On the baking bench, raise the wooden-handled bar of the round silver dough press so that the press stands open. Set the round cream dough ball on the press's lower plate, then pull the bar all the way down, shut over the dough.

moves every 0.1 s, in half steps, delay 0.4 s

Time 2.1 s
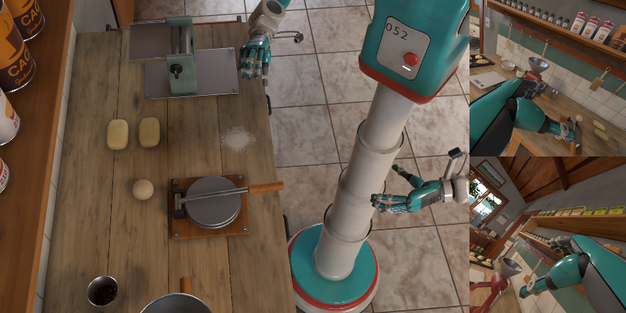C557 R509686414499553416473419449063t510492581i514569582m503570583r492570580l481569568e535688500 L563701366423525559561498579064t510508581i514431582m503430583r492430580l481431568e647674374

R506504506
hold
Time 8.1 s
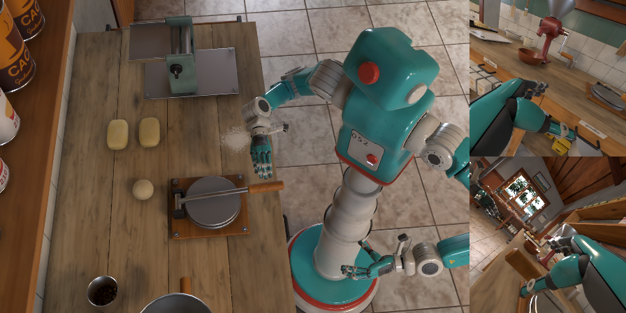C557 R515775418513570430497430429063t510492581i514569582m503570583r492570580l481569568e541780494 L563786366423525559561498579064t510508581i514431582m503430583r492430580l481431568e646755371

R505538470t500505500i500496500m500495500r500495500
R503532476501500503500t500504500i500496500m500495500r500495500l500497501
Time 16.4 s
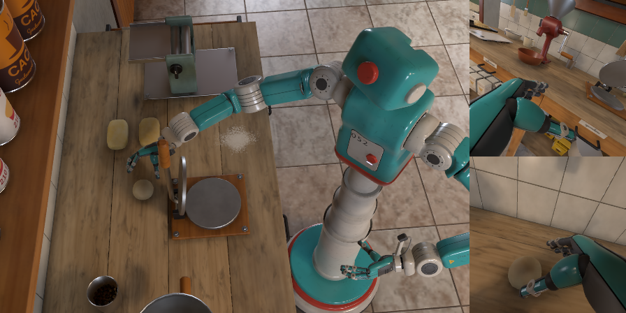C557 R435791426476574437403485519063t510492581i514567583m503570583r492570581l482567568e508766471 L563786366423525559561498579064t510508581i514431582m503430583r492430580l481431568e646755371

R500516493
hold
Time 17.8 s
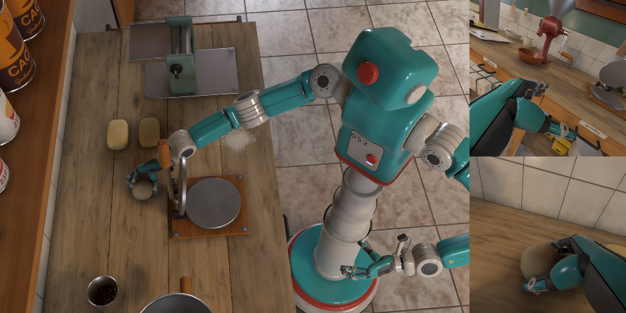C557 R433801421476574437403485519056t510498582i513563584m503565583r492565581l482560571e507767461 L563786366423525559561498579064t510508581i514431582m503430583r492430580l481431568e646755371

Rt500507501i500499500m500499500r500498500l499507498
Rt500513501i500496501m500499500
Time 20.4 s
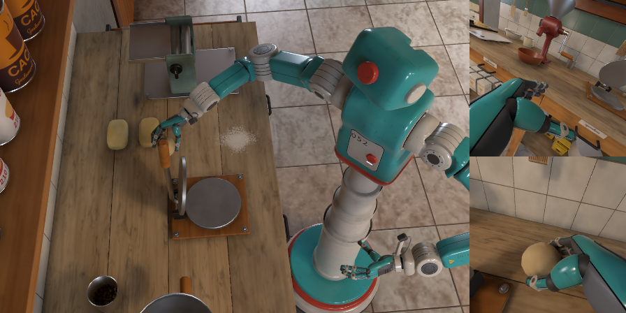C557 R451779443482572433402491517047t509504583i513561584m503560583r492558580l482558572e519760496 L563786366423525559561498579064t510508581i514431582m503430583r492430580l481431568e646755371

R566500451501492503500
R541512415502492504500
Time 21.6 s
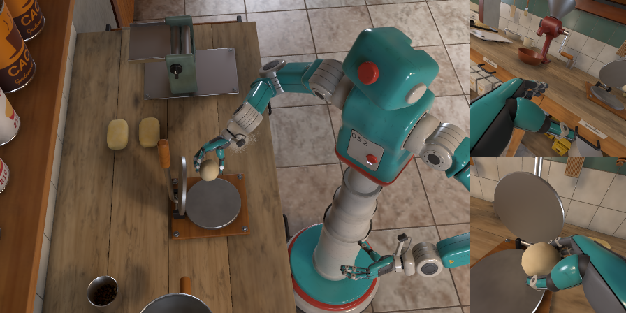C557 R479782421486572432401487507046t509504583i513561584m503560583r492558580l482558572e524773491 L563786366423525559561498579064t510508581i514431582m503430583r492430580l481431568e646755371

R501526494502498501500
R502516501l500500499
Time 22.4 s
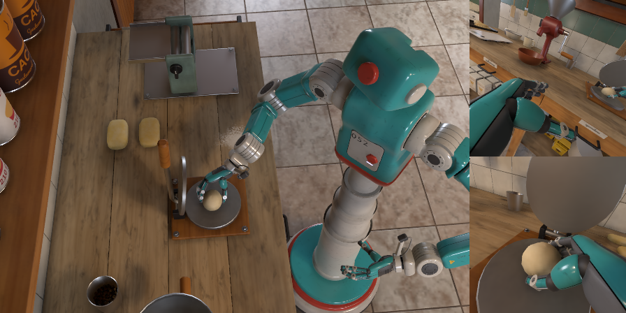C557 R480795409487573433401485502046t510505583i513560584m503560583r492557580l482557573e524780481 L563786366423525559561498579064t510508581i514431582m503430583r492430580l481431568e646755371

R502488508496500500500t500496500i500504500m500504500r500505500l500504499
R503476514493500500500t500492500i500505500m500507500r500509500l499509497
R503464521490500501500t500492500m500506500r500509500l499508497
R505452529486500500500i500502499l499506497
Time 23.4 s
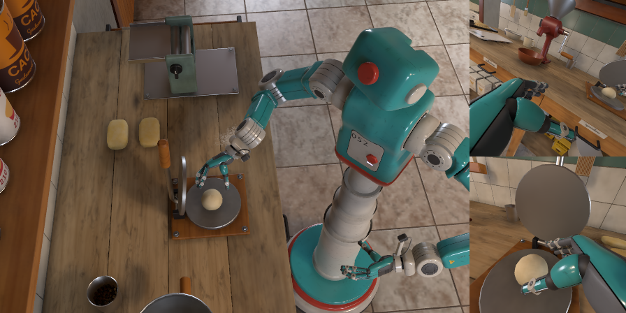C557 R481784415488565425401485504061t509495582i513564584m502568583r492567581l482564570e525776488 L563786366423525559561498579064t510508581i514431582m503430583r492430580l481431568e646755371

R485436528463498503500
R471438520462496500500
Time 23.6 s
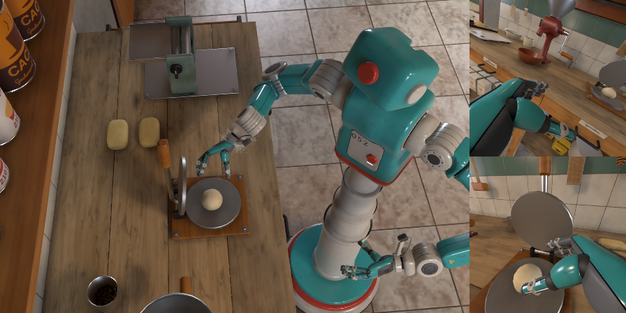C557 R482776419487556418401485505062t509495582i513565583m502568583r492568581l482566569e528774493 L563786366423525559561498579064t510508581i514431582m503430583r492430580l481431568e646755371

R459440512463494498500
R444442503464492497500
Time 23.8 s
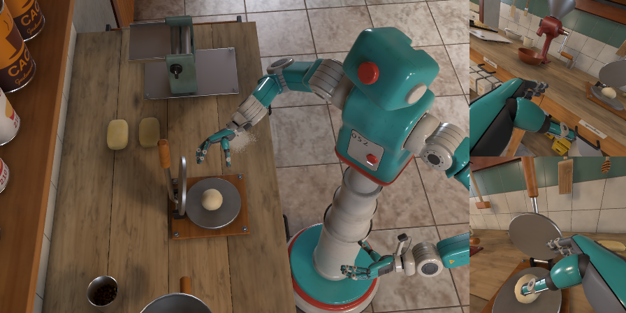C557 R482769423486545412402484508062t509495582i513565583m502568583r492568581l482567569e531774496 L563786366423525559561498579064t510508581i514431582m503430583r492430580l481431568e646755371

R433446494465490495500
R431450486468490494500
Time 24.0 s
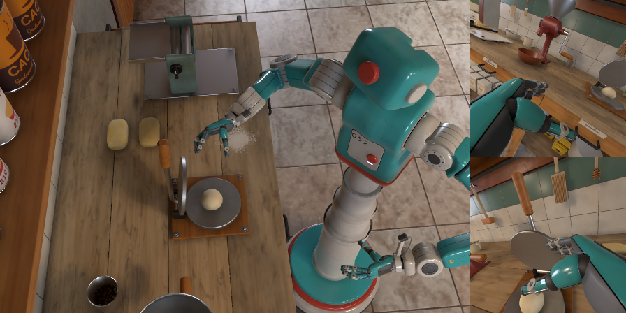C557 R480762426486532406402484509062t509495582i513565583m502568583r492568581l482567568e532772498 L563786366423525559561498579064t510508581i514431582m503430583r492430580l481431568e646755371

R437454480470490495500
R449462476473492495500
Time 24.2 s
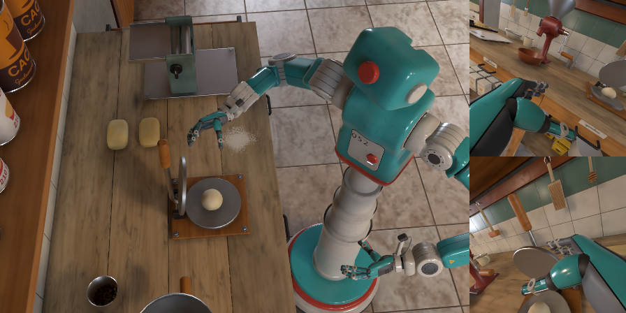C557 R476755427488520403401486509062t509495582i513565583m502568583r492568581l482567568e530770498 L563786366423525559561498579064t510508581i514431582m503430583r492430580l481431568e646755371

R460470473477494495500
R476478471482496498500
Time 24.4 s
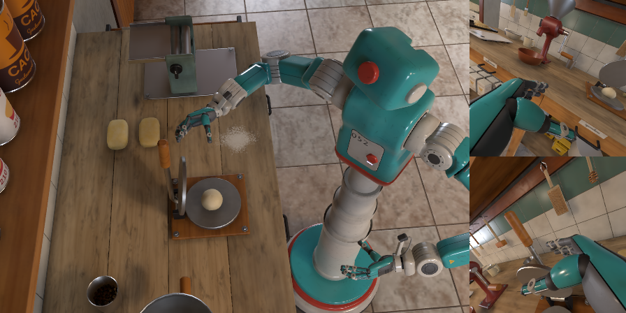C557 R469749426492507401401489507062t509495582i513565583m502568583r492568581l482567568e524766497 L563786366423525559561498579064t510508581i514431582m503430583r492430580l481431568e646755371

R489486472488498500500
R499492483
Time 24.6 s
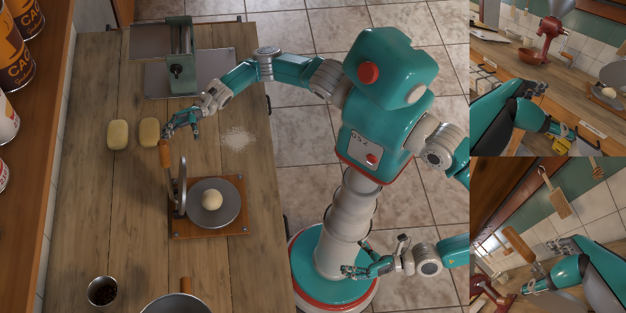C557 R462744424496496400400492504062t509495582i513565583m502568583r492568581l482567568e518761495 L563786366423525559561498579064t510508581i514431582m503430583r492430580l481431568e646755371

R503496495498500499500
hold
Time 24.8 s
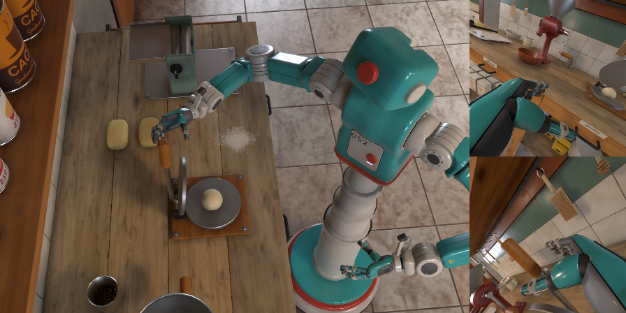C557 R458741420499488401400494502062t509495582i513565583m502568583r492568581l482567568e513757491 L563786366423525559561498579064t510508581i514431582m503430583r492430580l481431568e646755371

hold
hold
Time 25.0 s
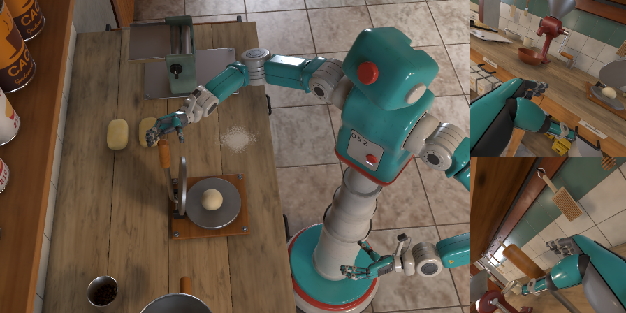C557 R456739417500483401400494502062t509495582i513565583m502568583r492568581l482567568e511758488 L563786366423525559561498579064t510508581i514431582m503430583r492430580l481431568e646755371

hold
R504498493t500505500i500499499m500496499r500496500l500496502
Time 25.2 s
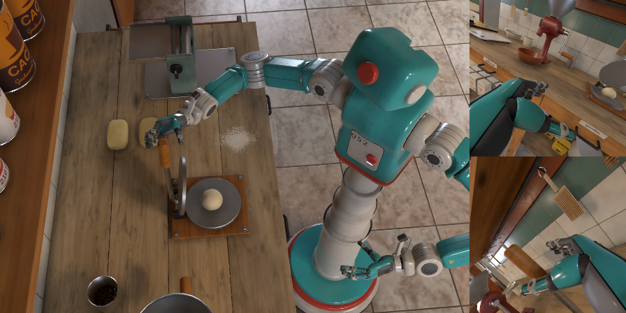C557 R456739416499482402400495501062t509495582i513565583m502568583r492568581l482567568e511759487 L563786366423525559561498579064t510508581i514431582m503430583r492430580l481431568e646755371

R503496483i500498499
R504494474499500502500t500505500i500498499m500496500r500496500l500496502
R505492470t500504500i501500499m500494500r500496500l500496502
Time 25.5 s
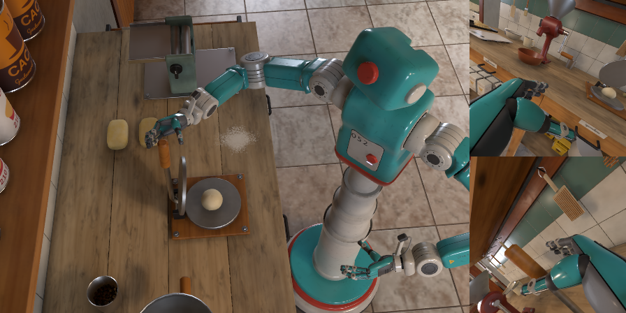C557 R456739416499482402400495502062t509495582i513565583m502568583r492568581l482567568e511759487 L563786366423525559561498579064t510508581i514431582m503430583r492430580l481431568e646755371

R506492468t500505500i501502498r500496500l500496502
R505492470t500505500m500495500r500496500l500496501
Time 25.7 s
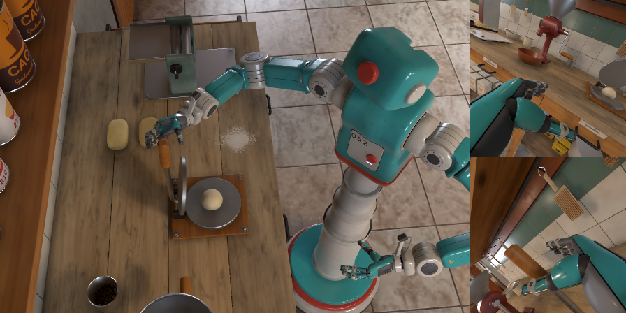C557 R456739416499482402400495502062t509495582i513565583m502568583r492568581l482567568e511759486 L563786366423525559561498579064t510508581i514431582m503430583r492430580l481431568e646755371

R504494474t500505500i500506498m500495500r500496500l500495501
R504494482t500505500m500495500r500496500l500495500
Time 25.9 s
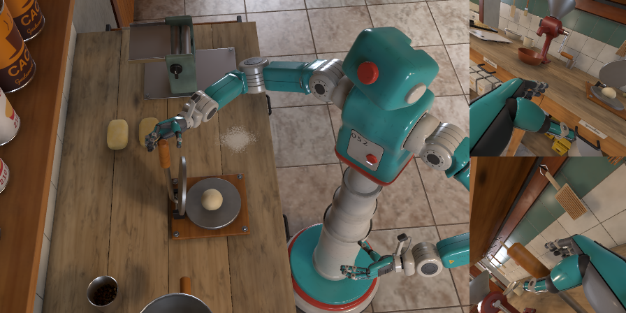C557 R456738414499482402400495502054t510499582i513562584m502564582r492564581l482564570e510761483 L563786366423525559561498579064t510508581i514431582m503430583r492430580l481431568e646755371

Rt500505500m500495500r500496500l500495500
R503498499t500504500m500495500r500496500l500495500
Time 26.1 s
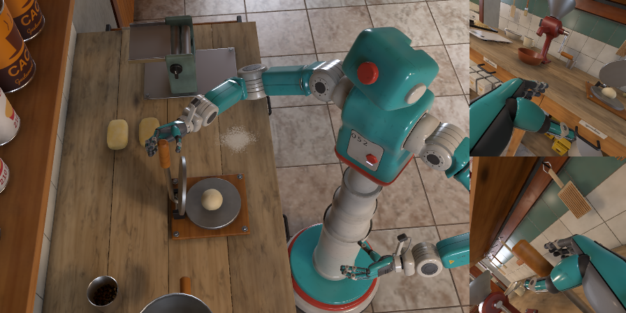C557 R456737409500482402400494502049t510502582i514561584m502560582r492561581l482561571e509764480 L563786366423525559561498579064t510508581i514431582m503430583r492430580l481431568e646755371

Rt500504500m500495500r500495500l500495500
Rt500504500m500495500r500495500l500495500
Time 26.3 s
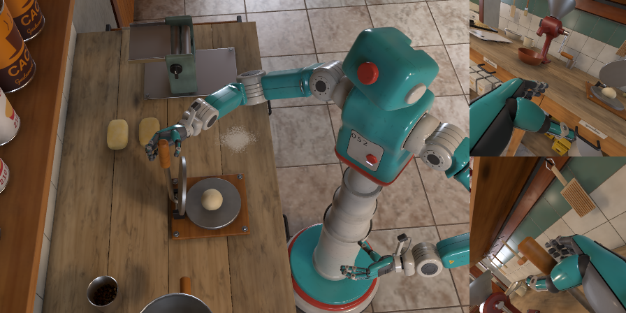C557 R456737406500482402400494502046t510505582i514563583m502558583r492559581l482558572e508765476 L563786366423525559561498579064t510508581i514431582m503430583r492430580l481431568e646755371

Rt500504500m500495500r500495500l500495500
Rt500504500m500495500r500495500l500495500
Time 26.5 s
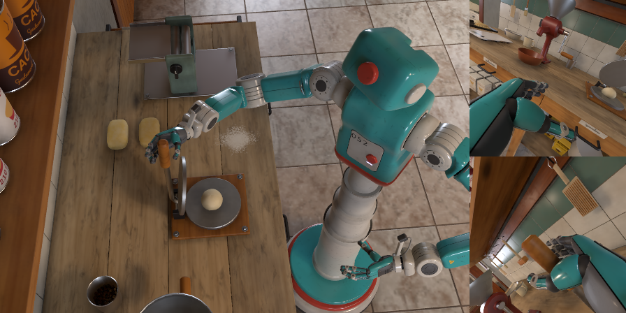C557 R457736405500482402400494501043t510508582i514567582m502555582r492557581l482555572e508765475 L563786365423525559561498579064t510508581i514431582m503430583r492430580l481431568e646755371

Rt500504500m500495500r500495500l500495500
R505498503501500503500t500504500m500495500r500494500l500495500
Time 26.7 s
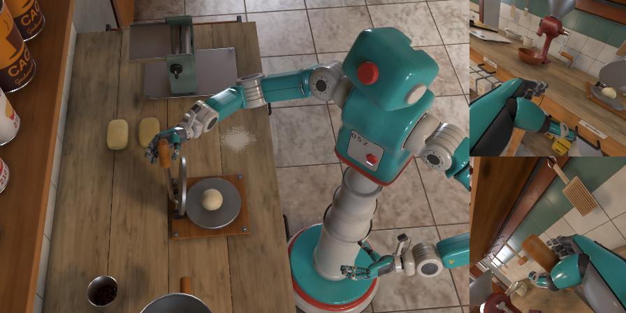C557 R457737405500482402400494501040t510510582i514567582m502552583r492554581l482552572e508765475 L563786366423525559561498579064t510508581i514431582m503430583r492430580l481431568e646755371

R514498504500498507500t500504500m500495500r500494500l500495500
R526500504501496510500t500504500m500495500r500494500l500500499
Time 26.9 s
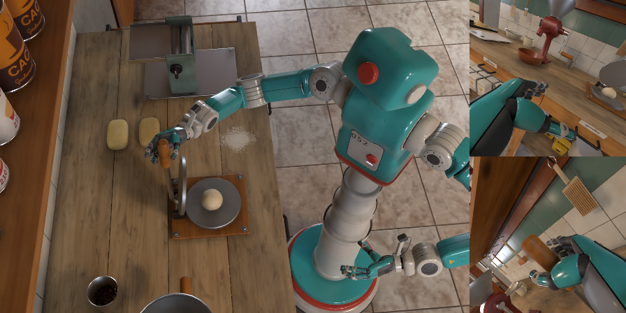C557 R456737405500482402400494501036t510512582i514567582m502549583r492551581l482549572e508765475 L563786366423525559561498579064t510508581i514431582m503430583r492430580l481431568e646755371

R537500504501494517500t500504500m500495500r500494500l500500499
R549502505502492523500t500504500m500495500r500494500
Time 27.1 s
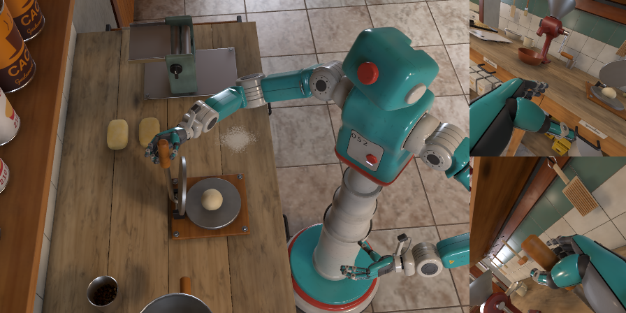C557 R456737405500482402400494501033t510514582i514567582m502546583r492549581l482546572e508765475 L563786366423525559561498579064t510508581i514431582m503430583r492430580l481431568e646755371

R561506505504490528500t500504500m500495500r500494500l500499500
R568510507504488531500t500504500m500500499r500499499
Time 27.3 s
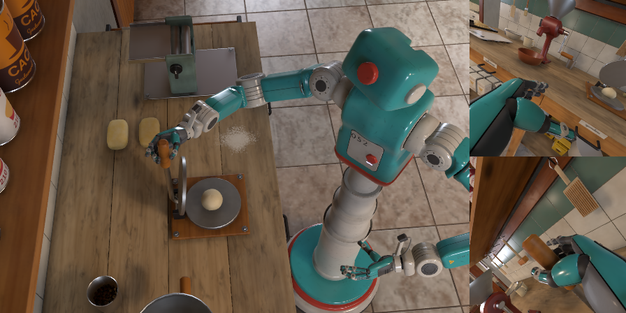C557 R457737405500482402400492501029t510516582i514567582m502543583r492544581l482545572e509765476 L563786365423525559561498579064t510508581i514431582m503430583r492430580l481431568e646755371

R573514508507486535500
R573518508507486538500t501511496i500492502m500496498r500507499l500501500
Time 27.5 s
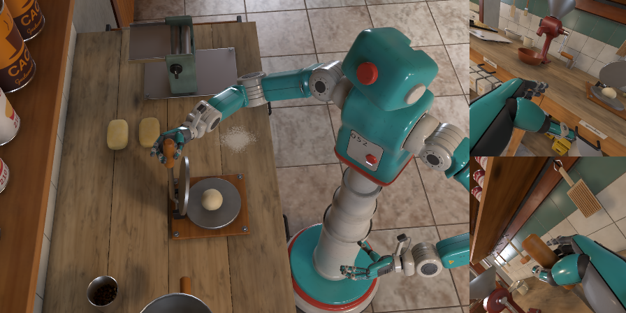C557 R460737405502482402401488500026t510518582i514567582m502541583r492542581l482545572e510766477 L563786365423525559561498579064t510508581i514431582m503430583r492430580l481431568e646755371

R571524507507488538500t503521490i500485502m501491497
R570528508508488536500t504527484i499480501m501488495r500503499l500498500
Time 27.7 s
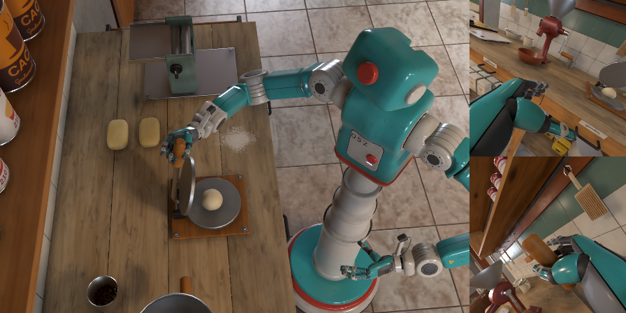C557 R466737406508485402403477495022t510521582i514567582m502538583r492539581l482546572e511767480 L563786365423525559561498579064t510508581i514431582m503430583r492430580l481431568e646755371

R567532509508488536500t503521487m501488494r500502500l500495500
R566536511510490537500t503517490m501487494r500497499l501494500
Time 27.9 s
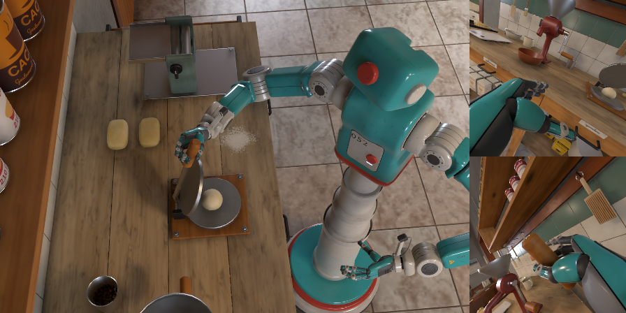C557 R474739406515488402407465490022t510522583i514567582m502539583r492540581l482546572e514767484 L563786365423525559561498579064t510508581i514431582m503430583r492430580l481431568e646755371

R563540513510492537500t503521489i500492497m501482493l501493499
R558544513510492537500r501496499
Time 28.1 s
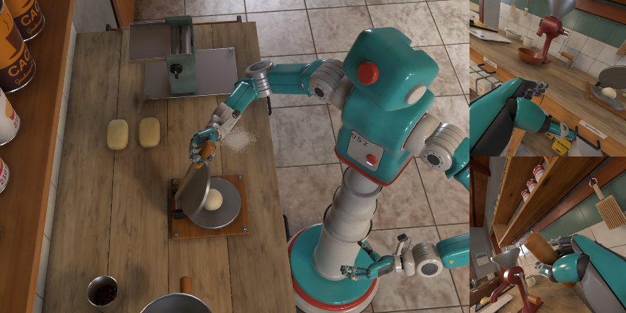C557 R481742406520493402413453485013t510527581i514561584m502538583r492544580l482548572e516767487 L563786365423525559561498579064t510508581i514431582m503430583r492430580l481431568e646755371

R554548512510492537500i501495498m503483493l502493499 L503498507
R549550512513494536500t505523487i501500500m503482491
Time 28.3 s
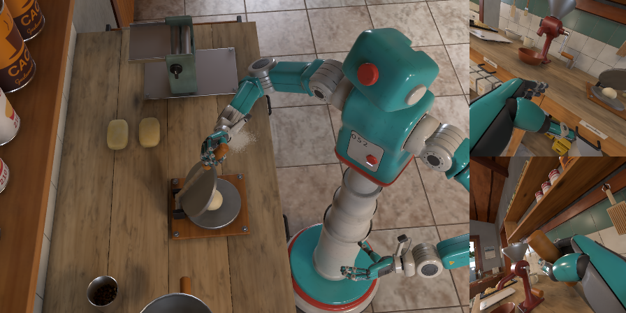C557 R487744406524498403419445481004t510531579i513551584m503538583r492544580l481549572e518767490 L563786365423525559561498579064t510508581i514431582m503430583r492430580l481431568e647755371

R545552511511496535500
R541550509510496532500i500501500m502481489r500499500e514510504
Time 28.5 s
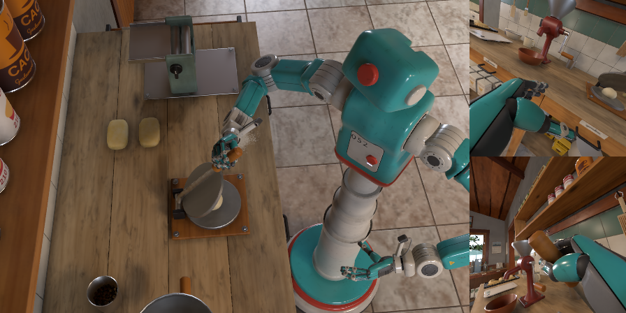C557 R495750407527507404430433475001t509531579i513547584m501536582r491543580l481547572e520767492 L563786365423525559561498579064t510508581i514431582m503430583r492430580l481431568e647755371

R534546509510498530500
R525540509509498524500
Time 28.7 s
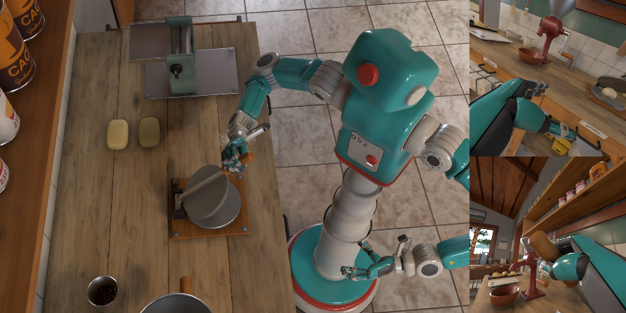C557 R501755407529514405441425471000t509530580i513544582m502536584r492541579l481546572e522767494 L563786365423525559561498579064t510508581i514431582m503430583r492430580l481431568e647755371

R522536509509500520500t505522487i500498500r500498499
R521534508507500519500
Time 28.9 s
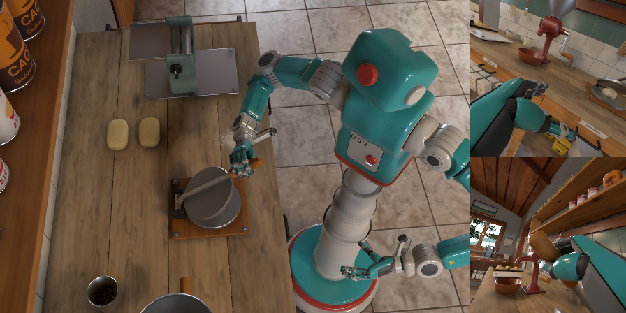C557 R506761408528522407452419466001t509530580i514545582m502537584r492541579l481547572e523767495 L563786365423525559561498579064t510508581i514431582m503430583r492430580l481431568e647755371

R519534507507500519500
R516534508508502517500t505520488m502480488r500498500
